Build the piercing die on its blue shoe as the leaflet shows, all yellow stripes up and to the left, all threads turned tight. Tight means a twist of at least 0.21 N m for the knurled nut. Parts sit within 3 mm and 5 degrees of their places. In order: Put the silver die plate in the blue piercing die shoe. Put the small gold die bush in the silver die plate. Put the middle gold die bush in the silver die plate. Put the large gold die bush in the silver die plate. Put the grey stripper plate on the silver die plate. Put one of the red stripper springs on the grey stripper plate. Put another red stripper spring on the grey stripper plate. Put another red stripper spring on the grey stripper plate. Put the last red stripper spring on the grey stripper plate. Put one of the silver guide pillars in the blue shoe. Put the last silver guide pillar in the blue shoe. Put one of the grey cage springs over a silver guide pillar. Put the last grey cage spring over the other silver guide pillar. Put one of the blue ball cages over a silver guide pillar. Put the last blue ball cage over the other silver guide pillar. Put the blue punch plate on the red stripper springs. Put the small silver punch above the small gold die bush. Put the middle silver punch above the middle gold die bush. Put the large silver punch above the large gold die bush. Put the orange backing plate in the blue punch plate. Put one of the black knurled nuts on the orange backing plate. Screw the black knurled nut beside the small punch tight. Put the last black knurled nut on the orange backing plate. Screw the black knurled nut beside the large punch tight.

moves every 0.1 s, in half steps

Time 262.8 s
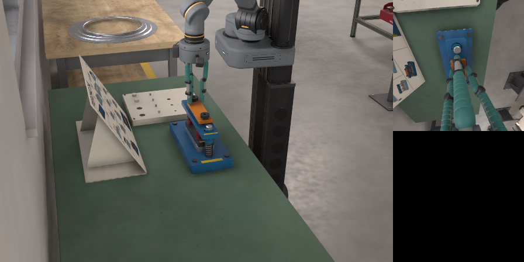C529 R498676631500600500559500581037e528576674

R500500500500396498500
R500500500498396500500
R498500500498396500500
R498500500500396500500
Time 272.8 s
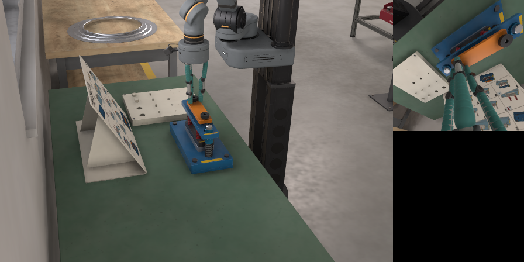C529 R497677631500600500545500411029e517572677

hold
R500500502500508500495
R500500502500544500500
R500500502500584500500
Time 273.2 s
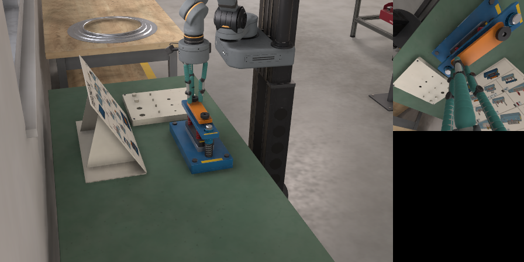C529 R497677631500600500523500403028e517572677

R500500502500602500500e516500495
R500500502502604500500
R500500502502604500500
R500500502502604500500
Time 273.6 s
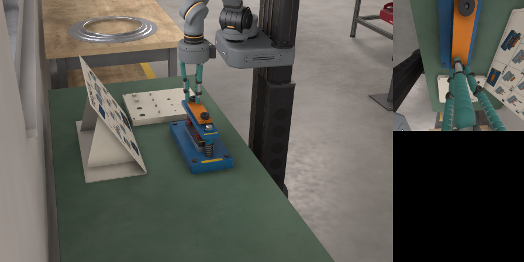C529 R497677631500600500447500415028e520572676

R500500502502604500500
R500500502502604500500
R500500502500604500500
R500500502500604500500
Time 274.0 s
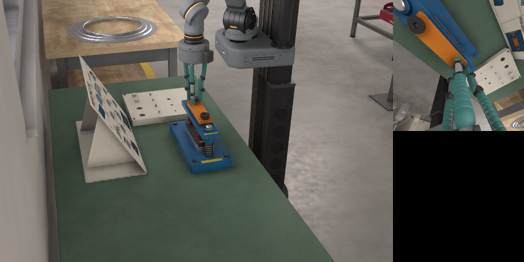C529 R497677631500600499402500478028e522573675

R500500502502604500500
R500500502502604500500
R500500502500604500500e514508495
R500500502500604500500
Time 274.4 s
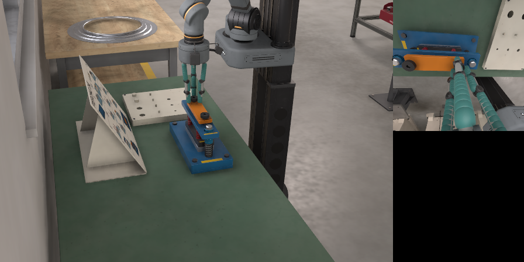C529 R497677631500600499416500554028e524574675

R500500502502604500500
R500500502502604500500
R500500502500604500500
R500500502500604500500
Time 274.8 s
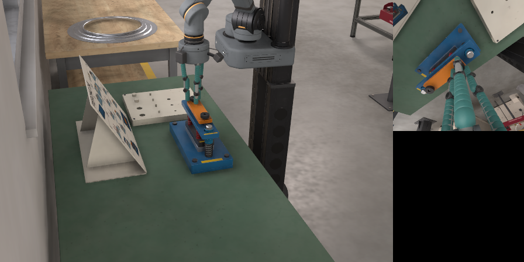C529 R497677631500600500480500598028e526575674

R500500502500604500500
R500500502502604500500
R500500502502604500500
R500500502500606500500
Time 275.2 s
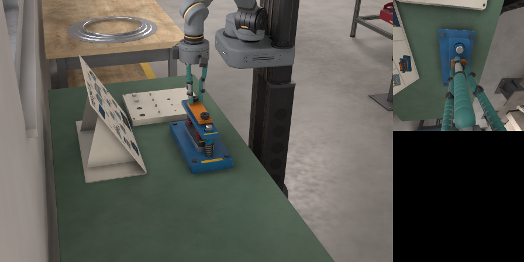C529 R497677631500600500556500583028e527576674

R500500502500604500500
R500502502502604500500e510512497
R500502502502604500500
R500502502502604500500
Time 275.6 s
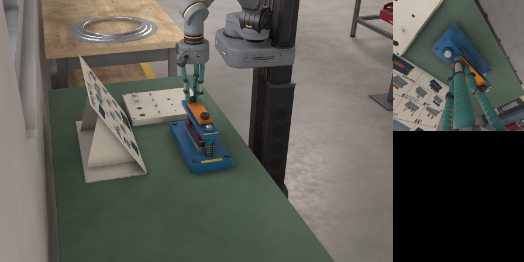C529 R497677631500600499598500518028e529578674

R500502502502604500500
R500502502502596500510
R500502502502560500508
R500500500
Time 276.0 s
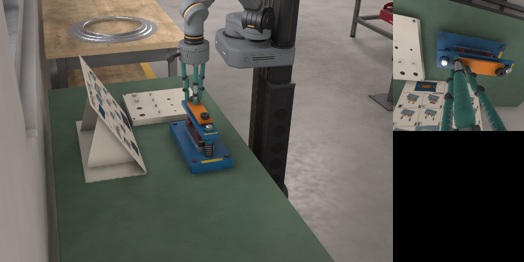C529 R497677631500600500593500463037e530579674

R500500498500502500500
R500500498500492500500
R500500500500456500500
R500500500498416500500
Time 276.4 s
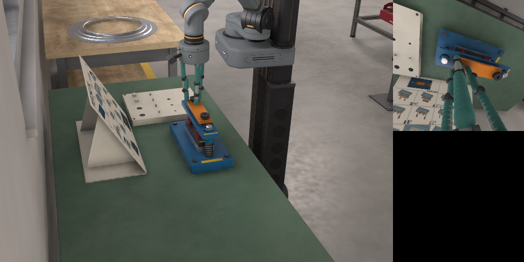C529 R497677631500600500599500485037e530579674

R500500500498398500500
R500498500500396500500
R500498500500396500500e498498500
R500500500500396500500
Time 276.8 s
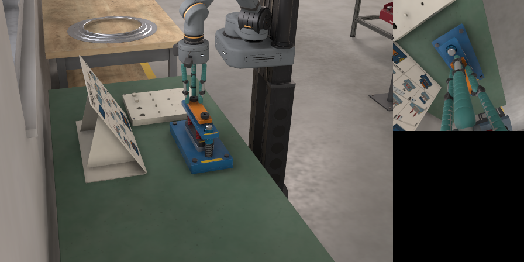C529 R497677631500600500580500560037e529577674

R502502500500396500500
R500500500500396500500
R498500500498396498500
R500500500498396498500
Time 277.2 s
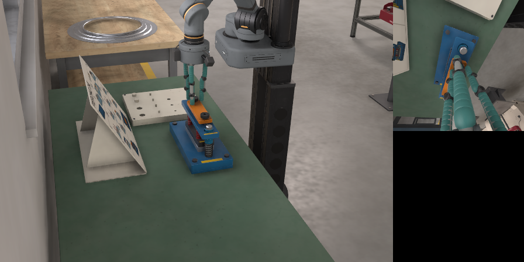C529 R497677631500600500513500599037e527576674

R500500500500396500500
R500500500500396500500
R500500500500396500500
R500500500500396500500
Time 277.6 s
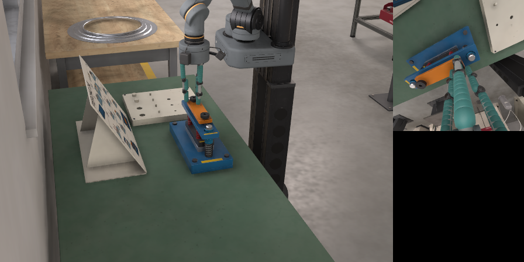C529 R498677631499600500439500579037e525574674

R500500500500398498500
R500500500500398498500e494500502
R500500500498396498500
R500500500498396500500
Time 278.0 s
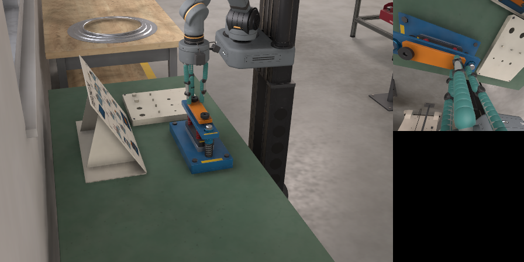C529 R498677631500600500401500512037e523574675

R498500500500396500500
R500500500500396500500
R500500500500396500500
R500500502500396500500
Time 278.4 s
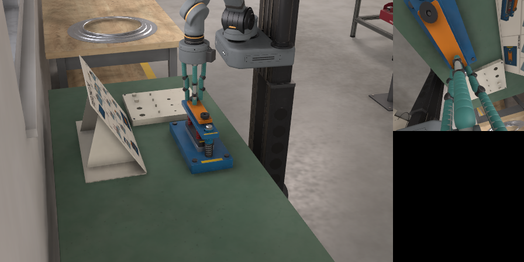C529 R498677631500600500422500438037e521573675

R500500502500396500500
R500500500500396498500e494498502
R500500498500396498500
R500500498500396500500
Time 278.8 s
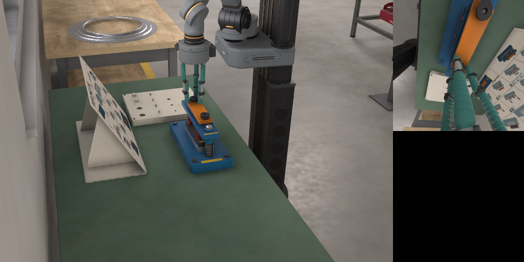C529 R498677631500600500490500401037e519572676

R498500500498396500500
R498500502498404500500
R500500502500440500500
R502500500
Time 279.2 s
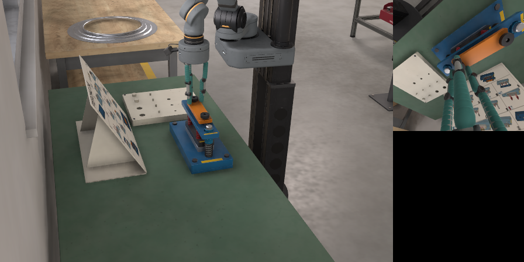C529 R497677631500600500545500411037e517572677

hold
hold
R498500500500500500487
hold
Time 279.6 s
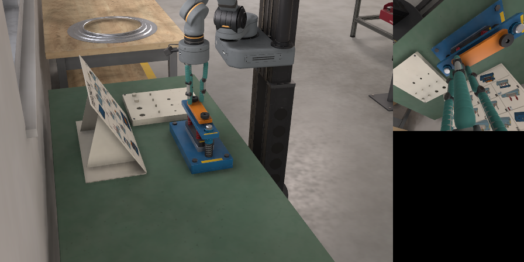C529 R497677631500600500545500411036e517572677

R500500500
hold
hold
R500500502500500500491
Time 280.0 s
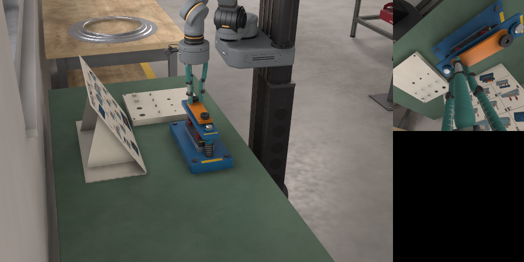C529 R497677631500600500545500411029e517572677

R500500502500508500500
R500500502500546500500
R500500502500586500500
R500500502500604500500
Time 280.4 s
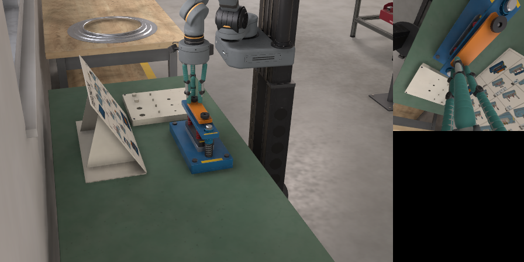C529 R497677631500600500503500400028e518572676

R500500502500608500500e516502495
R500500502500608500500
R500500502500606500500
R500500502500606500500
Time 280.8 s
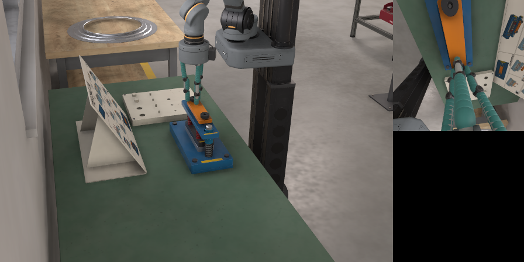C529 R497677631500600499429500429028e521572676

R500500502502608500500
R500500502502608500500
R500500502500606500500
R500500502500606498500
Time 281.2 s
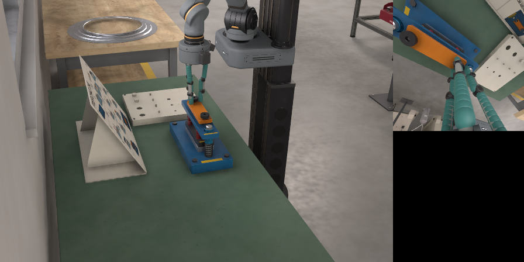C529 R497677631500600499400500503028e522573675

R500500502502608498500
R500500502502608500500e514508495
R500500502502606500500
R500500502502606500500
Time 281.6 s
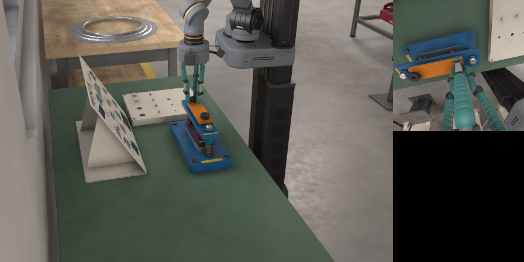C529 R497677631500600499434500575028e525574674

R500500502502608500500
R500500502502608500500
R500500502502606500500
R500500502500606500500
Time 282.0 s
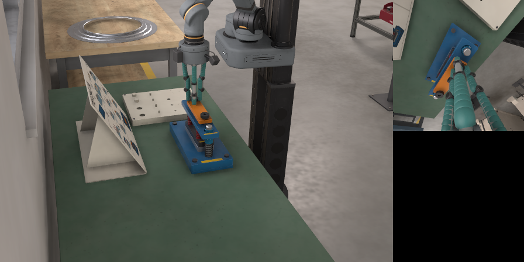C529 R497677631500600499509501600028e526575674

R500500502500608500500
R500500502502608498500
R500500502502602498500e510512499
R500500502500586500500
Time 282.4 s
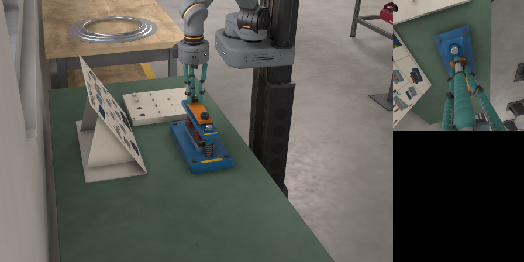C529 R497677631500600500577500564028e528577674

R500500502500568500500
R500500500500558500500
R500500500500556500500
R500500500502556500500
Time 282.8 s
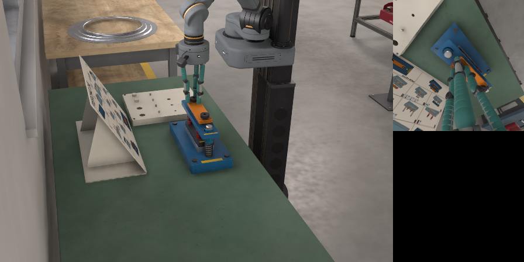C529 R497677631500600499597500524028e529578674

R500500502502556500500
R500500502500558500500
R500500502500554500500
R500500500502534500500
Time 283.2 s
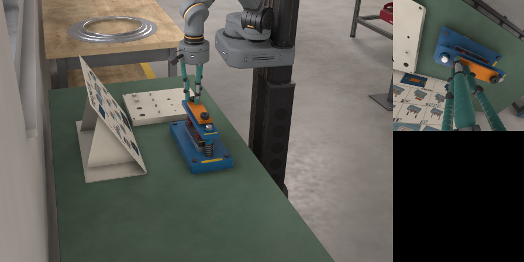C529 R498677631500600499599500486028e530578674

R500500500502514500500
hold
hold
R500500500500504500510
hold
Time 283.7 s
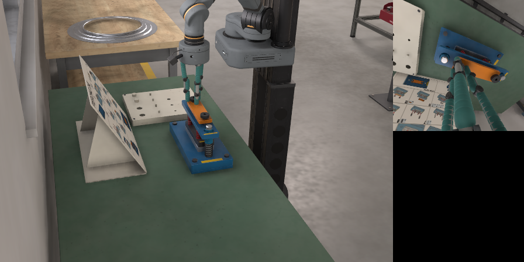C529 R498677631500600500599500483029e530579673

hold
hold
R500500500
hold
R500494500
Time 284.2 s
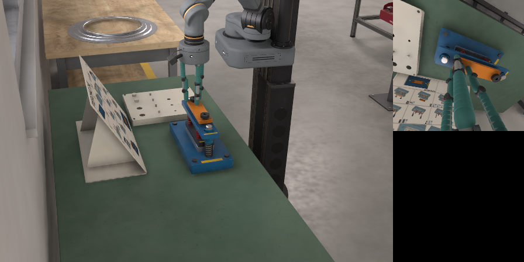C529 R497677631500600500598500482039e530579674

R500480500
R500458500
R502434500
R516422505500500500531
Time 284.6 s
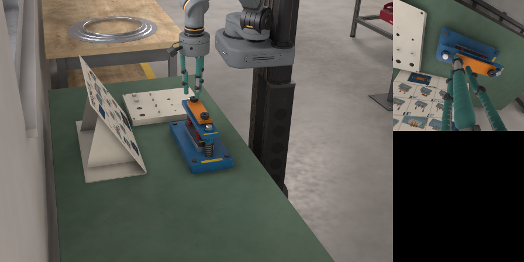C529 R498668631500600500598500482039e531576676

R535422512
R553430515
R565444518
R561462518
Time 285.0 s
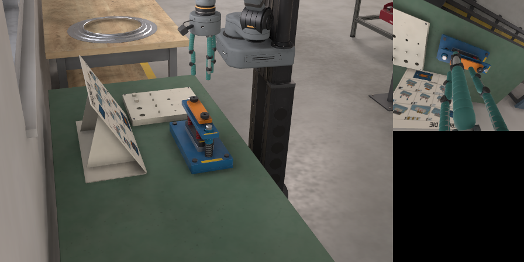C529 R508653634499600499598501481062e540569683

R543478515
R524488508
R508496503
R502500500
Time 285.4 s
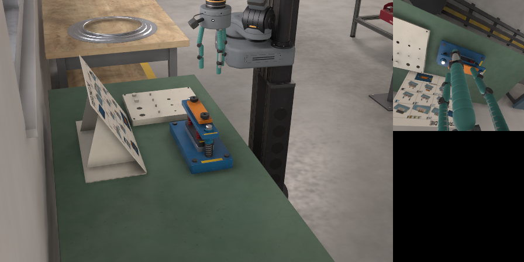C529 R514650636499600500598501481070e544567686

hold
hold
hold
hold
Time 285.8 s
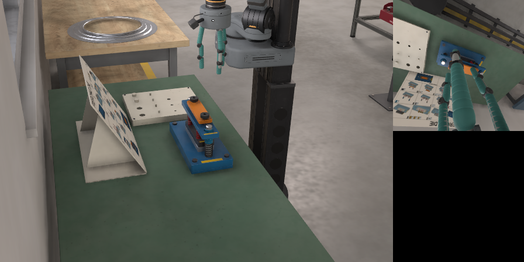C529 R514650636500600500598500481070e544567686

hold
hold
hold
hold
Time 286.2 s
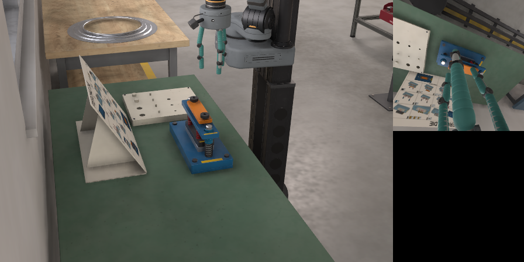C529 R514650636500600500598500481070e544567686

done
